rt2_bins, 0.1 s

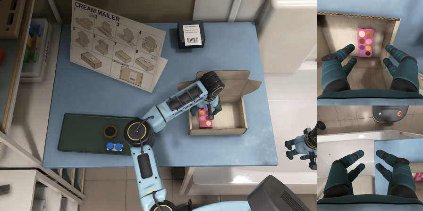R 345 -253 1002, 0 1 -100, 0 100 1, 26, tips 18 -21 131, 19 21 131, -19 21 131, -19 -21 131. L 523 84 960, 1 0 -100, -13 99 0, 67, tips 18 41 131, 19 -42 131, -19 -41 131, -19 41 131. Base. Camera -14 242 2159, 41 2 -91, 5 -100 0

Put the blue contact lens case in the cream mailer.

0 128 129 128 128 128 128 197 128 128 128 128 128 128 128 128 128 128 128 128 120 148 129 128 128 146 103 128 128 128 128 128 128 128 128 128 128 128 128 128 128 128
